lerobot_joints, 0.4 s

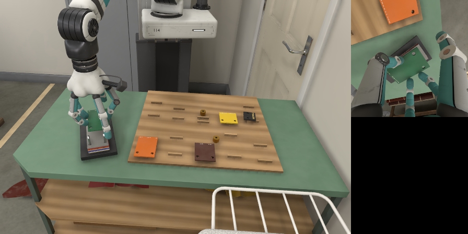R joints 22 52 67 0 62 58, 682 -256 102, -1 1 -100, 15 -99 -1, 48, tips 0 -34 146, 89 -29 145, 17 26 145, -17 26 146, -90 -29 145. Torso joints 712. Base. Camera 1319 -119 540, -81 12 -57, 12 99 3
{"j1.pos": 22.5, "j2.pos": 51.7, "j3.pos": 67.3, "j4.pos": 0.4, "j5.pos": 61.7, "j6.pos": 58.5, "grip.pos": 30, "thumb_x.pos": 0.0, "thumb_y.pos": -34.2, "thumb_z.pos": 146.5, "index_x.pos": 89.2, "index_y.pos": -28.9, "index_z.pos": 144.8, "middle_x.pos": 16.6, "middle_y.pos": 26.0, "middle_z.pos": 145.3, "ring_x.pos": -16.8, "ring_y.pos": 25.7, "ring_z.pos": 145.7, "little_x.pos": -89.7, "little_y.pos": -29.3, "little_z.pos": 144.9, "t1.pos": 712.2, "forward.pos": 0.0, "left.pos": 0.0, "turn_left.pos": 0.0}

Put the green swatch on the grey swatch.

{"j1.pos": 23.0, "j2.pos": 53.5, "j3.pos": 64.8, "j4.pos": 0.1, "j5.pos": 62.0, "j6.pos": 57.0, "grip.pos": 21, "thumb_x.pos": 0.0, "thumb_y.pos": -25.9, "thumb_z.pos": 143.7, "index_x.pos": 89.7, "index_y.pos": -29.0, "index_z.pos": 144.7, "middle_x.pos": 15.2, "middle_y.pos": 20.8, "middle_z.pos": 143.8, "ring_x.pos": -14.7, "ring_y.pos": 19.9, "ring_z.pos": 143.6, "little_x.pos": -90.0, "little_y.pos": -29.5, "little_z.pos": 144.5, "t1.pos": 712.2, "forward.pos": 0.0, "left.pos": 0.0, "turn_left.pos": 0.0}
